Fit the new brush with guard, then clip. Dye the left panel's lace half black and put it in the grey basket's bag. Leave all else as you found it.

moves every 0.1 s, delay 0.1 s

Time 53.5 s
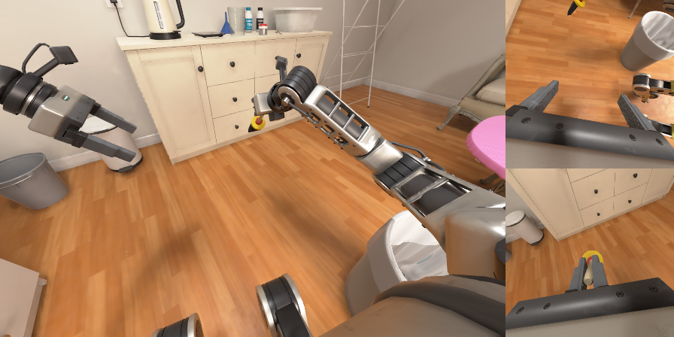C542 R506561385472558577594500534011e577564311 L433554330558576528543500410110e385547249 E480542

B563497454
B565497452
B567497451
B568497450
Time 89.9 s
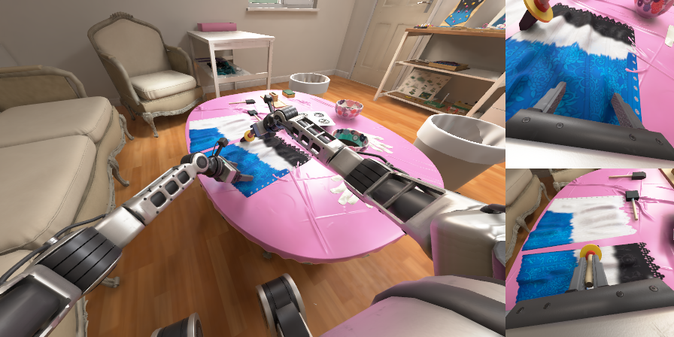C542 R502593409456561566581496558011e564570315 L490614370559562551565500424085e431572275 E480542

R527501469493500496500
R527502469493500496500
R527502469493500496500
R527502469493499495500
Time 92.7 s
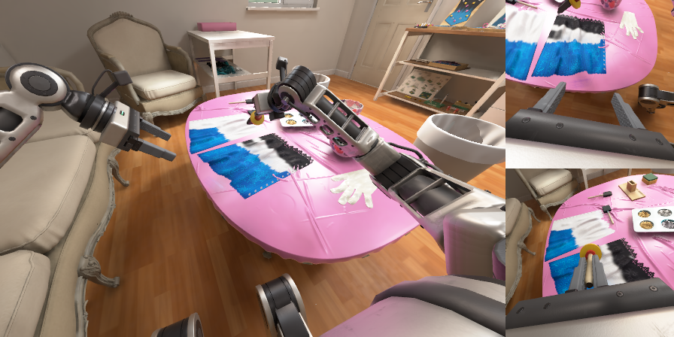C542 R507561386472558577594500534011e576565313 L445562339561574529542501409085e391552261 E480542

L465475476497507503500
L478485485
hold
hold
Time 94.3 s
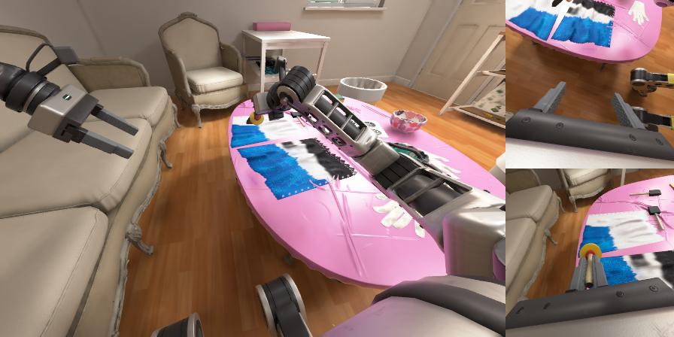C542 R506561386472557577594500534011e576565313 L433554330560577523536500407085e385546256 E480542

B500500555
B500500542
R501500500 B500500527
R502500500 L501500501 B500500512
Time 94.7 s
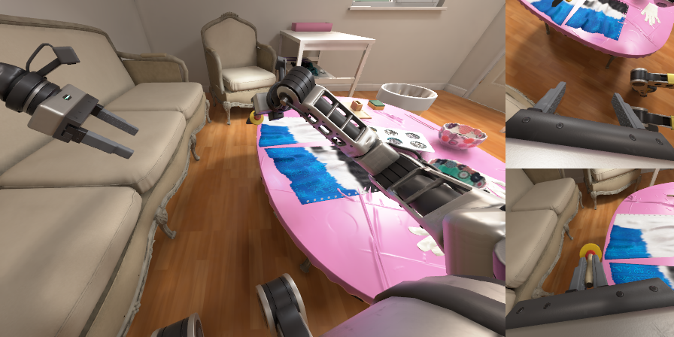C542 R506561386472557577594500534011e577565312 L433554330560577523536500407085e386546257 E480542

B498500505
L501500501 B494500508
R500500499 B489500516
B484500523
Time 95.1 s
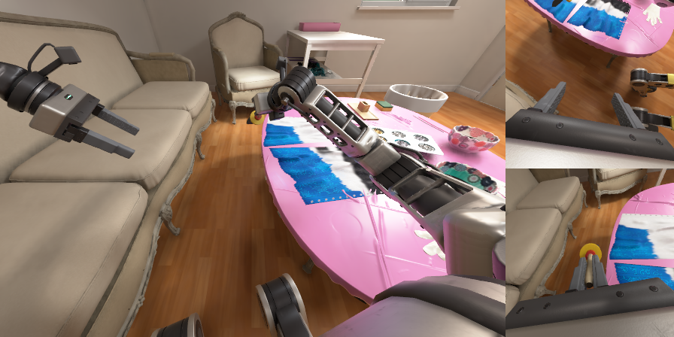C542 R506561386472557577594500534011e577565313 L433554331560577523536500407085e386546258 E480542

R500500500 L500500499 B480499530
B476499537
R499500500 B473499543
L499500500 B469499549
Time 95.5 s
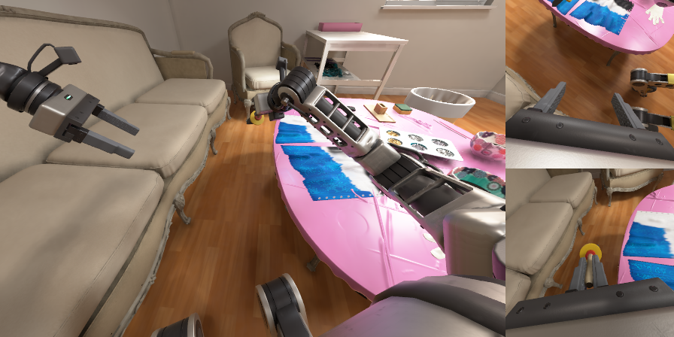C542 R506561386472557577594500534011e578565313 L433554331560577523536500407085e386546260 E480542

L499500500 B465498554
B461498559
R500499500 B458498564
R499499500 B456497568
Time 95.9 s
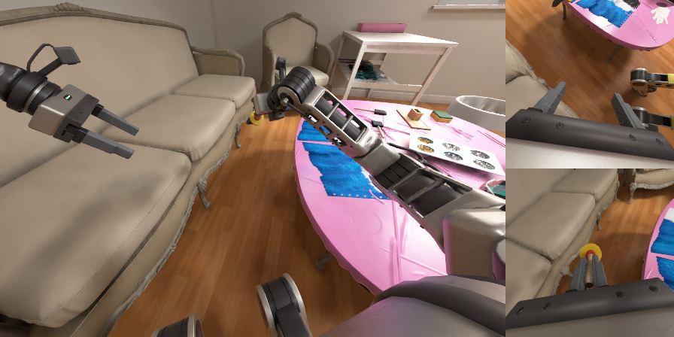C542 R506561386472557577594500534011e576565313 L433554331560577523536500407085e386546256 E480542

L500500499 B454497572
B451496576
B449496579
L500499500 B447496581
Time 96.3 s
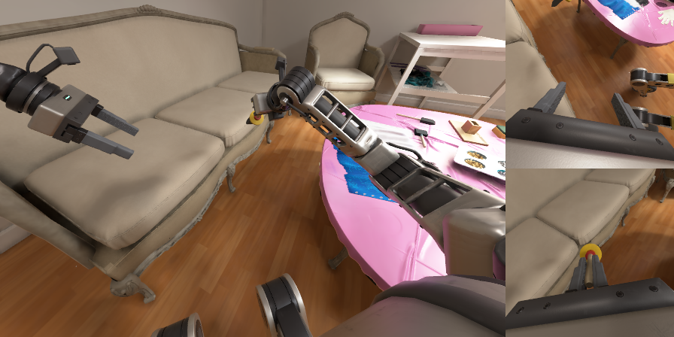C542 R506561386472557577594500534011e578565313 L433554330560577523536500407085e386547262 E480542

B447496583
B446496584
B445496585
B445496585
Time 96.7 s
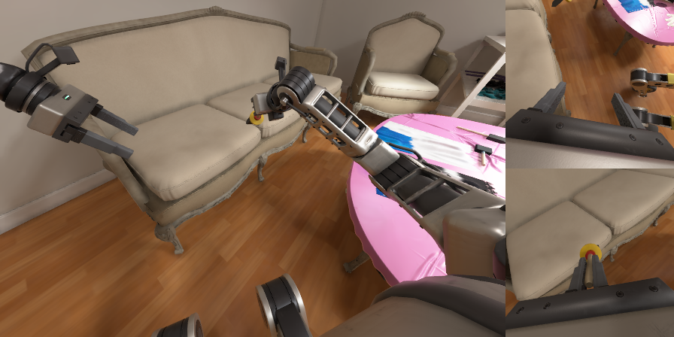C542 R506561386472557577594500534011e578565314 L433554330560577523536500407085e386546263 E480542

B445496584
B446496583
B447496582
B449496580
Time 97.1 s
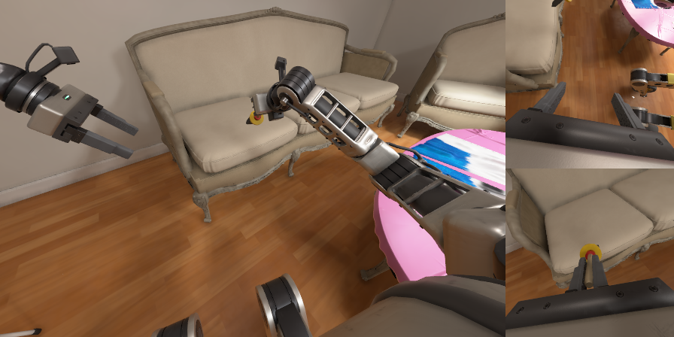C542 R506561386472557577594500534011e576565313 L433554330560577523536500407085e385546256 E480542

B450496577
B452496574
B454497571
B457497567
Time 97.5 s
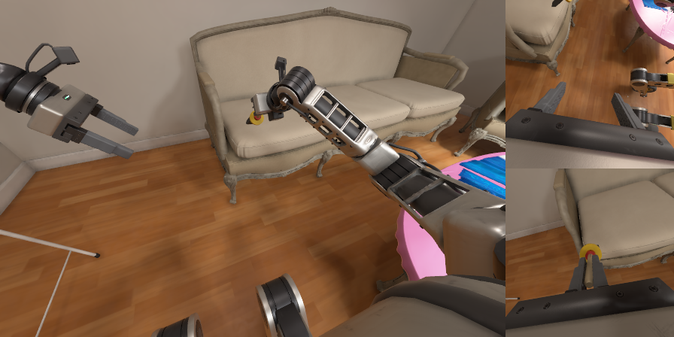C542 R506561386472557577594500534011e578565313 L433554330560577523536500407085e386547262 E480542

B460498562
B464498556
B467499551
L501500501 B471499546
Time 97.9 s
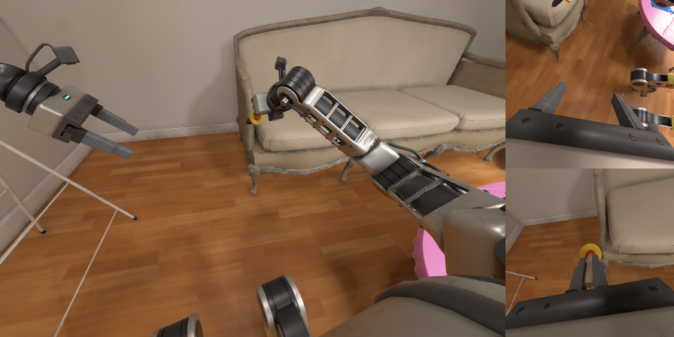C542 R506561386472557577594500534011e576565313 L433554330560577523536500407085e385546256 E480542

R501500500 B474499540
B478499533
B483499526
B488500520
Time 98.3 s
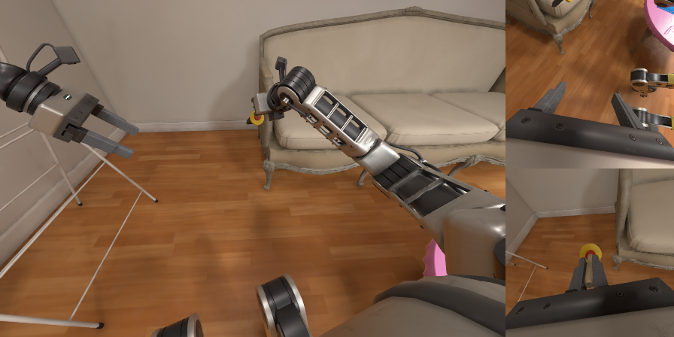C542 R506561386472557577594500534011e577565313 L433554331560577523536500407085e386546258 E480542

R501501500 B492500513
L501501501 B495500506
R501500500 B495500500
B489500494
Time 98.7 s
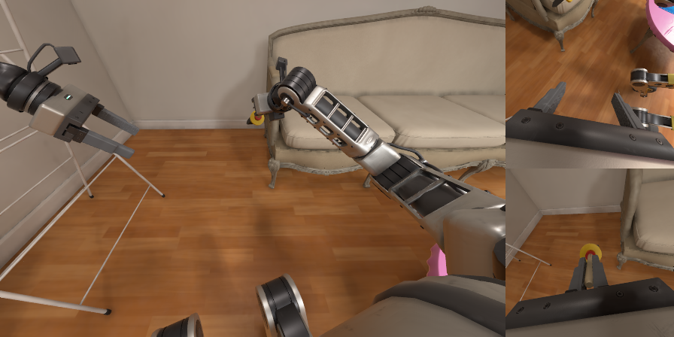C542 R506561386472557577594500534011e576565313 L433554331560577523536500407085e386546257 E480542

B478500489
B467501484
L500499499 B458501480
R501500500 B450501475
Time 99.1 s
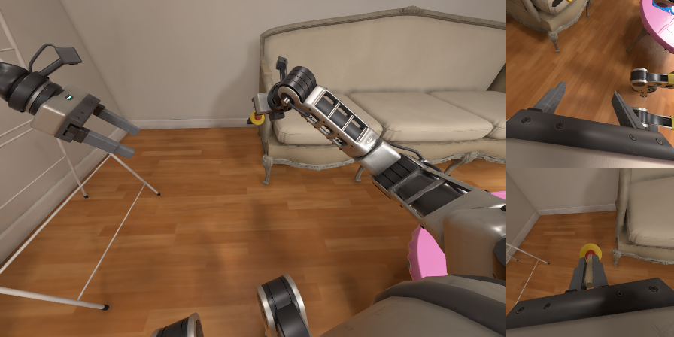C542 R506561386472557577594500534011e577565313 L433554331560577523535500407085e386546257 E480542

L501499500 B443501472
B438502469
B434502468
B432502467
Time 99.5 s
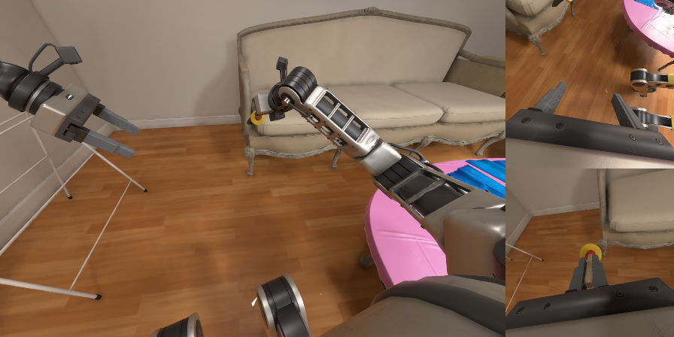C542 R507561386472557577594500534011e574565317 L434554331560577523535500407085e384546259 E480542

B432502466
B434502467
B437502469
B442502471
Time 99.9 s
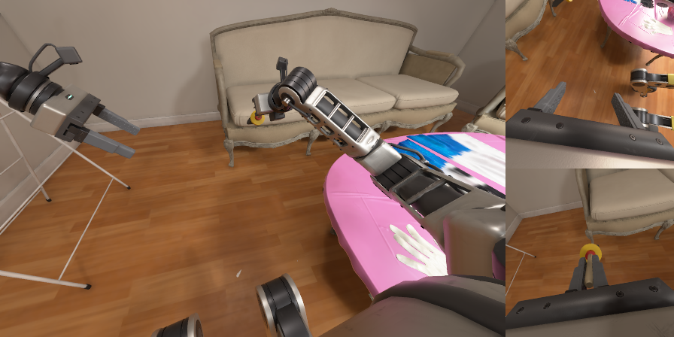C542 R507561386472557577594500534011e577565313 L433554331560577523536500407085e386546257 E480542

R500500500 B448502473
R500500500 B455501477
B464500482
R499500500 L499500500 B474500487
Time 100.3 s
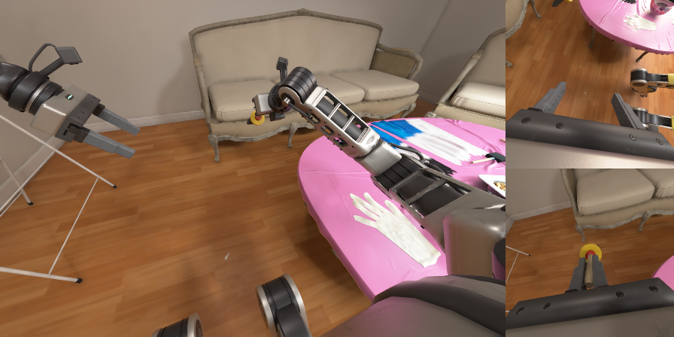C542 R507561386472557577594500534011e575565315 L433554331560577523536500407085e385546258 E480542

B484500492
B494500496
B500500489
L500501500 B501500472
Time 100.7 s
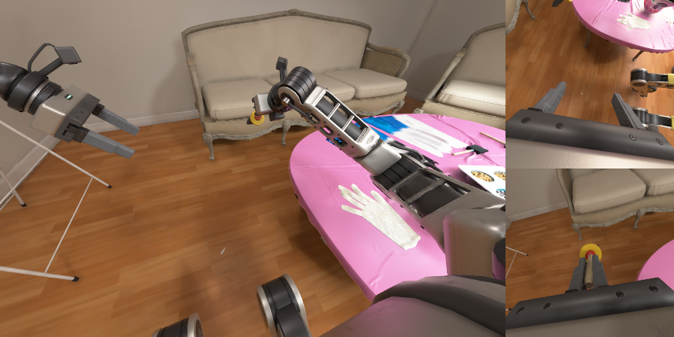C542 R506561386472557577594500534011e576565313 L433554331560577523536500407085e386546256 E480542

R502500500 L501500500500501500500 B500500454
B500500443
R501500500 L501500501 B500500438
B499500439
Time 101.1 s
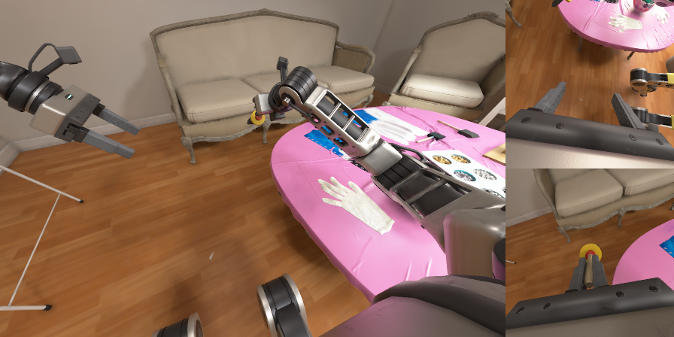C542 R507561386472557577594500534011e577565313 L433554331560577522535500406085e386546257 E480542

B499500447
B500500461
B500500479
R499500500 L499500499
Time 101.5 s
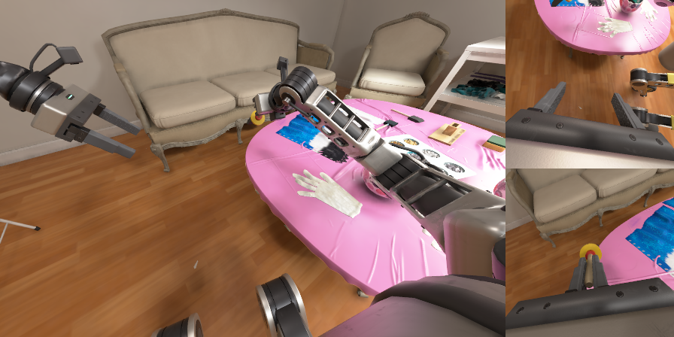C542 R507561386472557577594500534011e577565313 L434554331560577522535500406085e386546257 E480542

R498500500
hold
hold
hold
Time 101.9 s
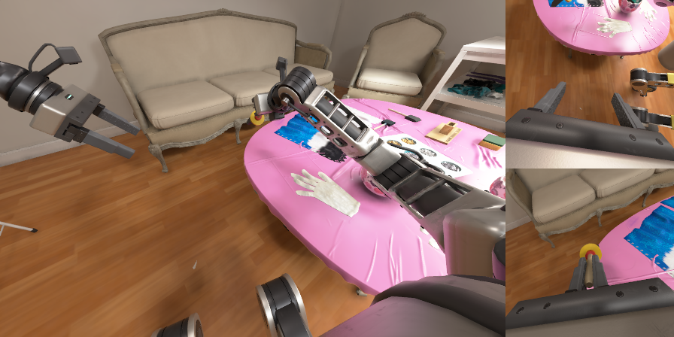C542 R506561386472557577594500534011e577565313 L433554331560577522535500406085e386546257 E480542

R525500493499506500500
R550500485498512500500
R560499482497514500500
R559500482496514499500
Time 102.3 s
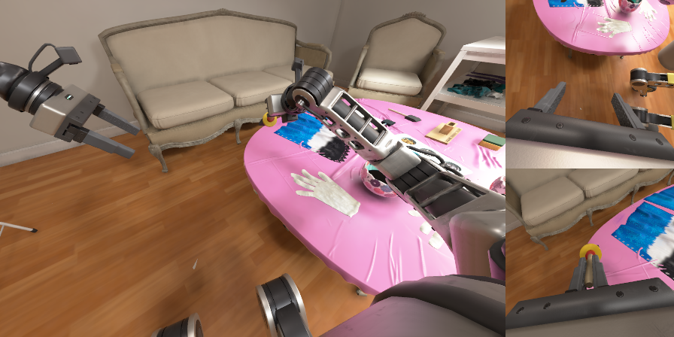C542 R520561382481559579597501523011e584565310 L433554331560577522535500406085e386546257 E480542

R560500482496514499500
R560500482497514500500
R560499482497514500500
R557499482497514499500
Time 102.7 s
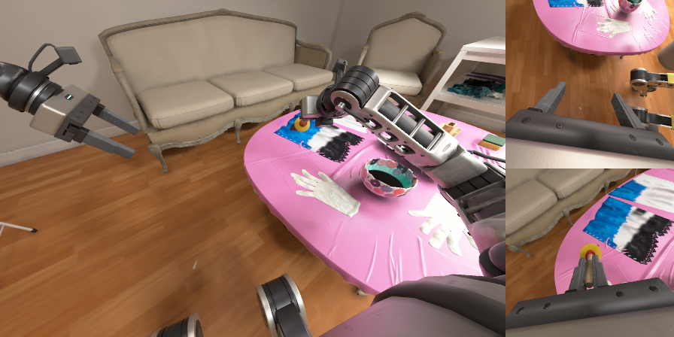C542 R545561374497562578600501503011e600559299 L433554331560577522535500406085e386546257 E480542

R542500486497511499500
R527500491498507500500
R520500494499505500500
R520500494499505500500
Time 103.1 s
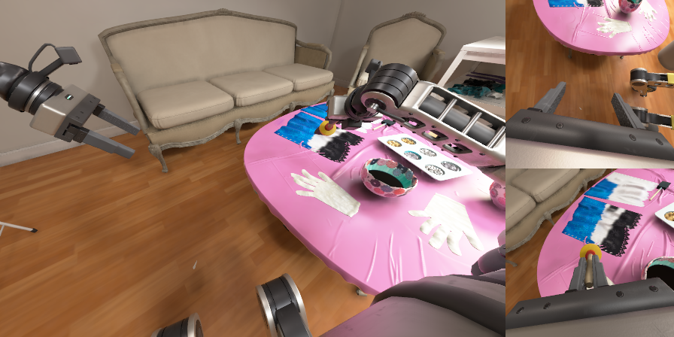C542 R561561369508565576599500490011e612549288 L433554331560577522535500406085e386546257 E480542

R520500495499504500500
R519499494499504500500e513434479
R525499491498506500500e506417474
R537499488498509501500
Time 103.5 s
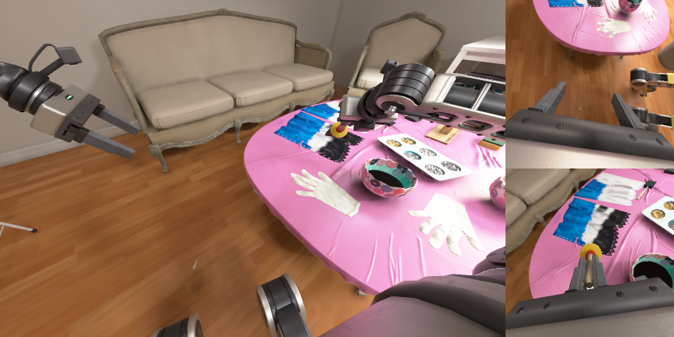C542 R570561366513566574598500482011e618531281 L433554331560577522535500406085e386547257 E480542

R545500486498511501500
R552499483498512501500
R556499481497513501500
R558499481497514501500
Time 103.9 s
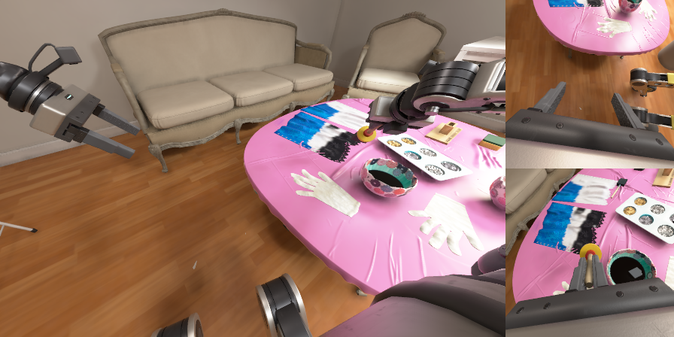C542 R591561359524569569594501466011e618506266 L433554331560577522535500406085e386546257 E480542

R558500481497515501500
R559500480497514501500
R558499480497514500500
R558499480497514501500
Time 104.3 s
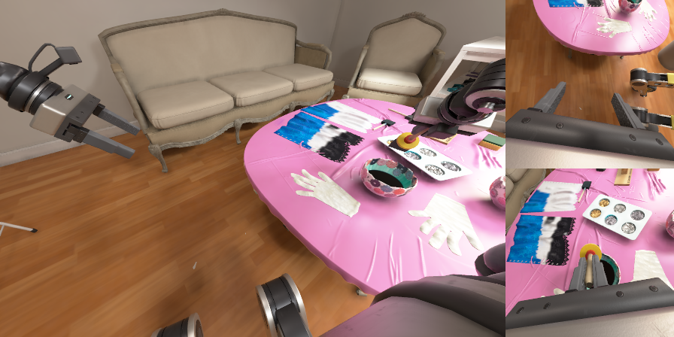C542 R616560351536572560585501447011e615498254 L433554331560577522535500406085e386546257 E480542

R558500480497514501500e495491489
R557499480497514501500
R557499480498514502500
R557499480498514502500
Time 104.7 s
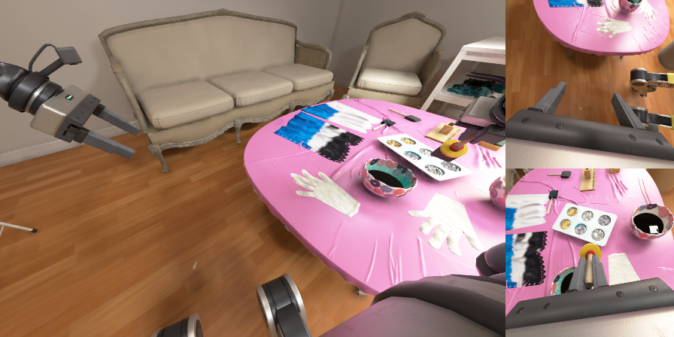C542 R638560343545575549574500433011e613494248 L433554331560577522535500406085e386547257 E480542

R557500480498514502500
R556500481498514502500
R557499480498514502500
R557499480498514502500
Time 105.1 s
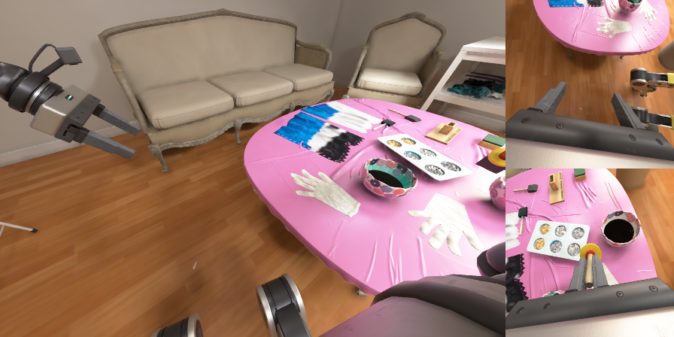C542 R662560334551578537558501419011e615496248 L433554331560577522535500406085e386547257 E480542

R556499480499514502500
R556499480498514502500
R551499481498513502500
R530500489
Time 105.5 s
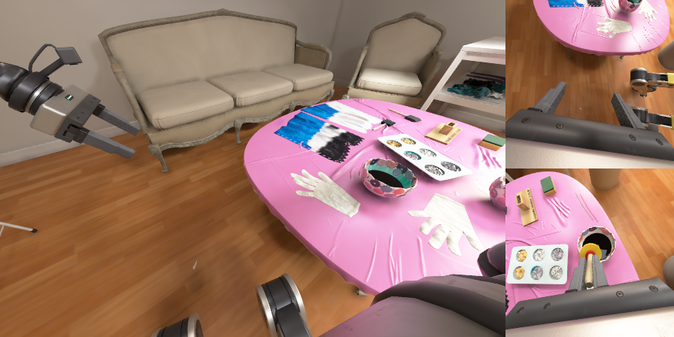C542 R687560325554581524540500408011e618502253 L433554331560577522535500406085e386547257 E480542

hold
R501499500500501499500
hold
hold
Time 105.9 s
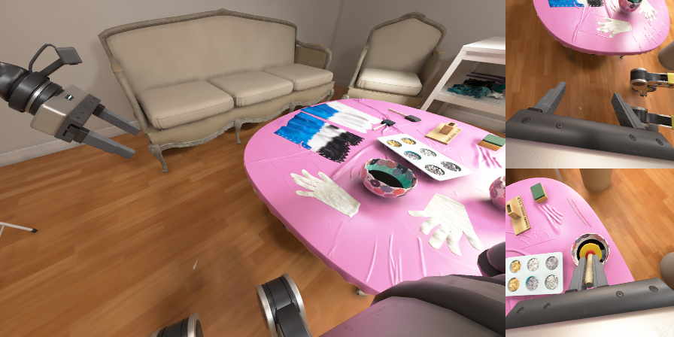C542 R695560322555581520534500406011e619506256 L433554331560577522535500406085e386547257 E480542

hold
hold
hold
R500499500
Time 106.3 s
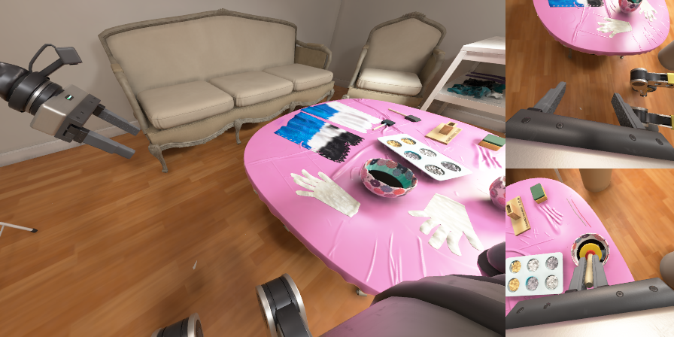C542 R695560322555581520534500406011e619506256 L433554331560577522535500406085e386546257 E480542

hold
R501499500
hold
hold
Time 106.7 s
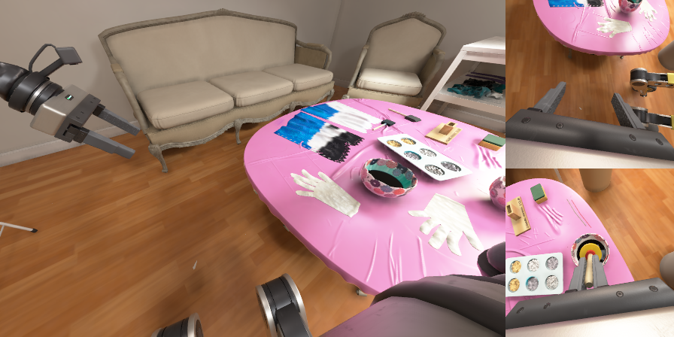C542 R695560322555581520534500406011e619506256 L433554331560577522535500406085e386546257 E480542

R499516503
R498532505500500501500
R498538505
R499533503500500501500
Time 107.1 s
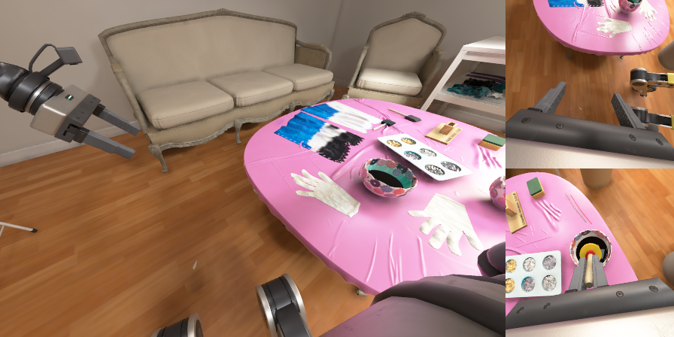C542 R694569324554582520534500406011e620508258 L433554331560577522535500406085e386546257 E480542

R499530502
R499527501
R500524501
R500522500
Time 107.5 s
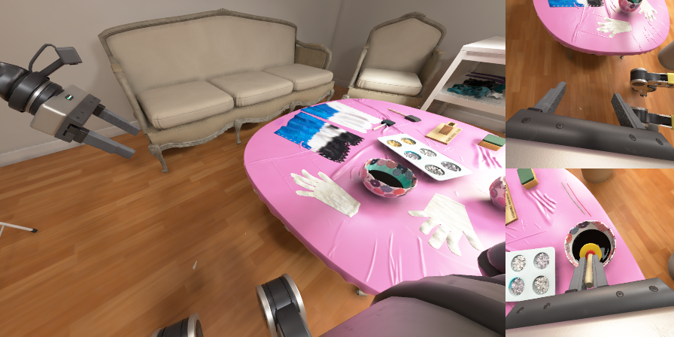C542 R694581325553582520534501406011e621512261 L433554331560577522535500406085e386547257 E480542

R500513500
R500504500
hold
hold
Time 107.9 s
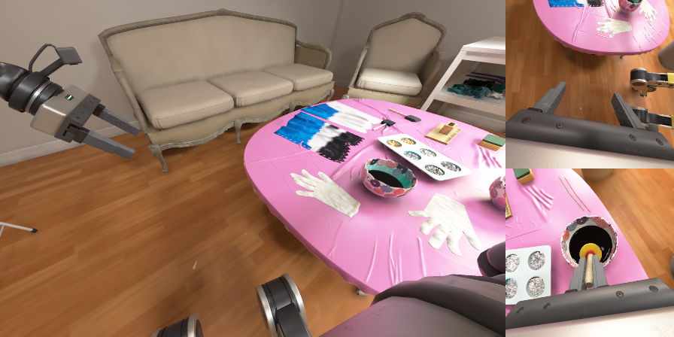C542 R694586325554582520534500406011e621514263 L433554331560577522535500406085e386547257 E480542

hold
R499497500
R499484499
R498469499
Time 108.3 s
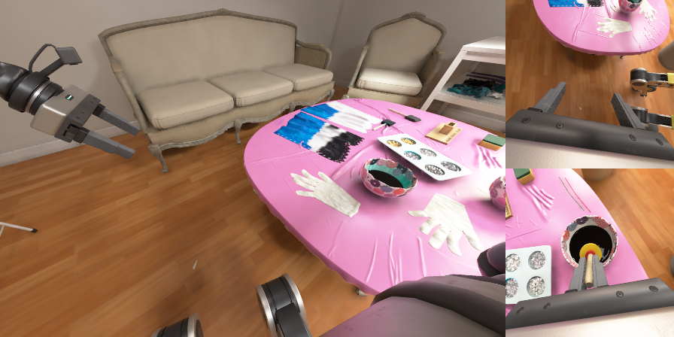C542 R694585325553582519534500406011e621514263 L433554331560577522535500406085e386547257 E480542

R498461499
R498461499
R498462499
R498464499
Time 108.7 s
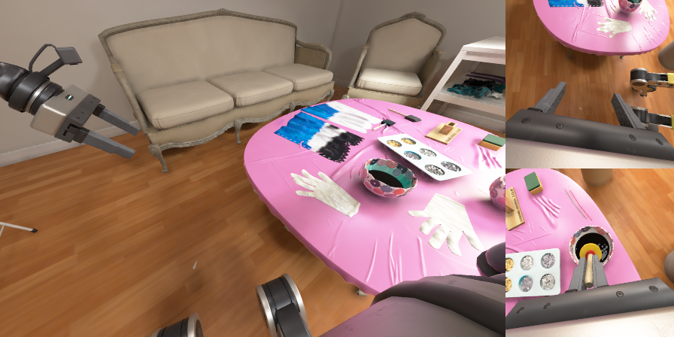C542 R693569324554582519534500406011e620508259 L433554331560577522535500406085e386546257 E480542

R499478499
R499492500
hold
hold
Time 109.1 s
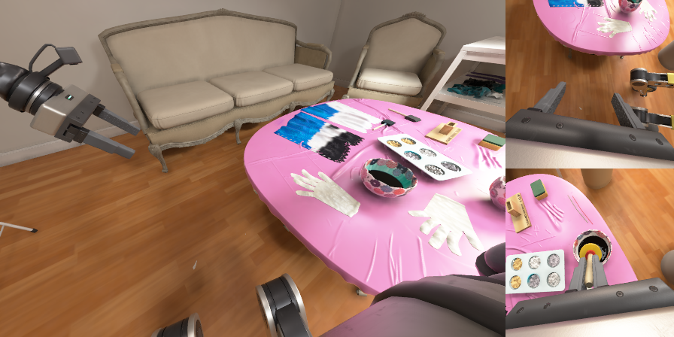C542 R692561324553582520534500406011e619505257 L433554331560577522535500406085e386546257 E480542

hold
R497501502500499500500
R479501512501494498500e498494492
R458501522502489496500
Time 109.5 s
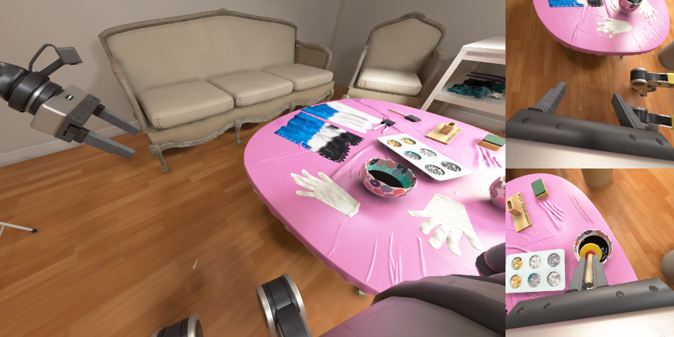C542 R691561325553582520535500406011e618505257 L433554331560577522535500406085e386546257 E480542

R448501527503487496500
R447502528503487496500
R447503528503486496500
R446502528503486497500
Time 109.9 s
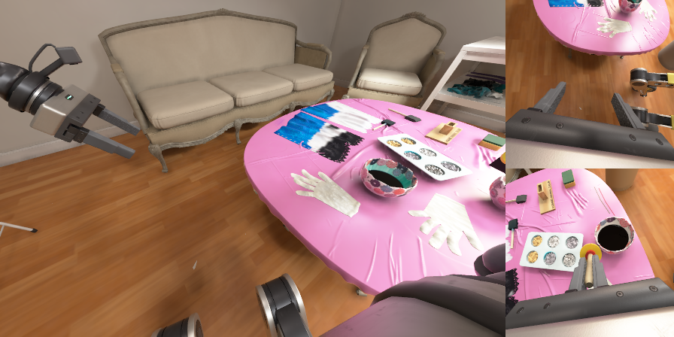C542 R672561335554578532550501413011e615498254 L433554331560577522535500406085e386546257 E480542

R446501528503486497500e498497502
R446502527503486496500
R446502527503487496500
R446502526503487496500
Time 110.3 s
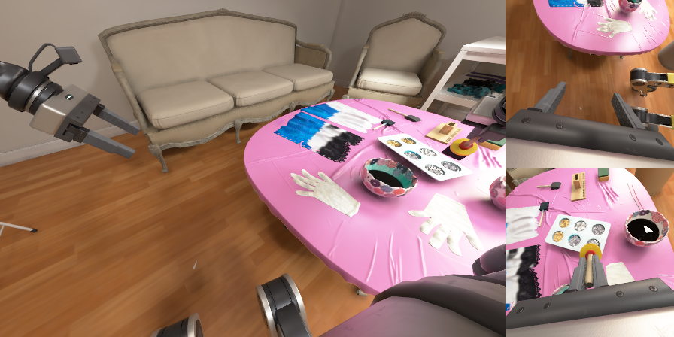C542 R649562347550573546567501426011e614495255 L433554331560577522535500406085e386546257 E480542

R445502524503486497500
R445501523503485498500
R444500522503485499500
R443501521503486499500
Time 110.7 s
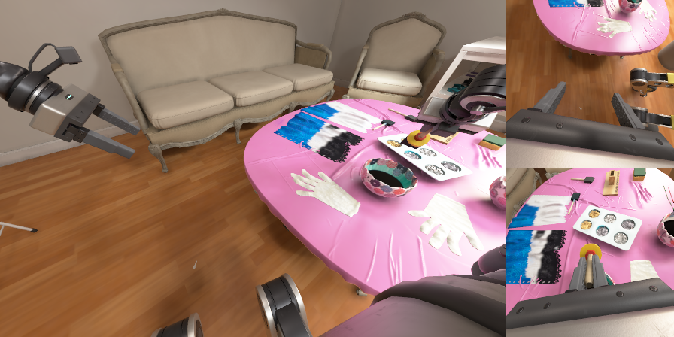C542 R622562359542568560582500443011e615498260 L433554331560577522535500406085e386546257 E480542

R442501520503485499500
R442501519502485499500
R442501518502485499500e503526525
R443501517502486499500e502534528
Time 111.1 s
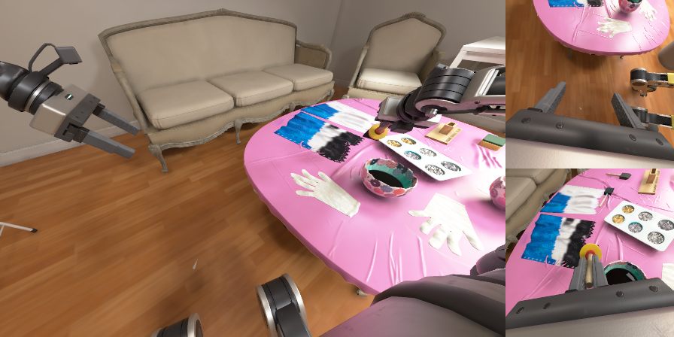C542 R597563368528565570593500462011e617507268 L433554331560577522535500406085e386546257 E480542

R452500513502488499500
R462500510502490500500
R468499509502491500500
R466500509502492500500e491577522
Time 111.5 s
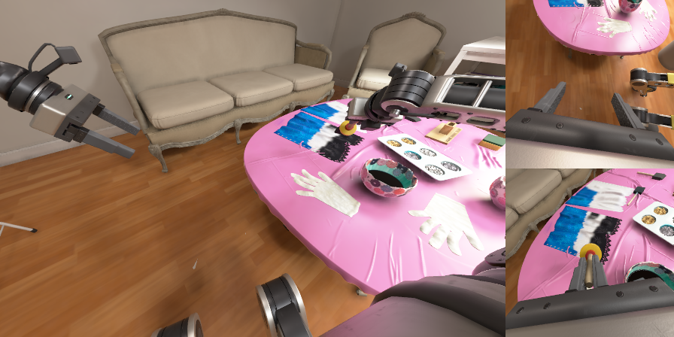C542 R577563373517563576598500479011e618523279 L433554331560577522535500406085e386546257 E480542

R458500510502490500500
R446497512502488500500
R441499510501487500500
R439498510502486500500
